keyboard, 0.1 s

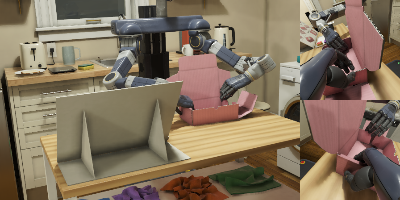R 126 465 1640, -2 89 46, 91 -18 37, 2, tips 20 44 118, 19 61 124, 4 60 123, -13 58 120, -29 62 109. L 345 411 1705, -31 90 30, 92 21 34, 2, tips 17 -43 122, 22 -61 124, 4 -60 122, -12 -84 121, -28 -103 103. Base. Camera 494, -1 23 97, 100 5 0

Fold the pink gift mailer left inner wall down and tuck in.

R> r1 s1 k1 x2 L> d16 r12 w7 k3 q2 j1 thumb 0 2 0 ring 0 2 0
